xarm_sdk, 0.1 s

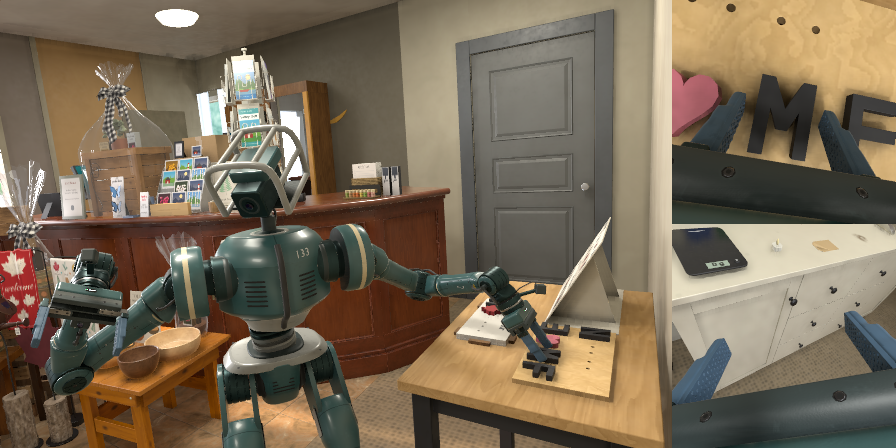R 366 -392 295, 90 -2 -44, 17 -90 40, 110. L 320 612 32, 45 35 -82, 61 -79 0, 71. Base. Camera 1184 -185 570, -94 30 -16, 32 94 -9
right.set_servo_cartesian([366.4, -392.4, 294.9, 137.2, -53.5, 47.5])
right.set_gripper_position(850)
left.set_servo_cartesian([320.3, 612.4, 32.4, 180.0, -34.8, 37.4])
left.set_gripper_position(551)
base.move(0.0, 0.0, 0.0)

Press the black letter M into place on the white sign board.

right.set_servo_cartesian([366.4, -392.4, 294.8, 137.1, -53.5, 47.5])
left.set_servo_cartesian([320.0, 612.1, 29.7, 179.9, -34.8, 37.4])
base.move(0.0, -0.1, 0.0)
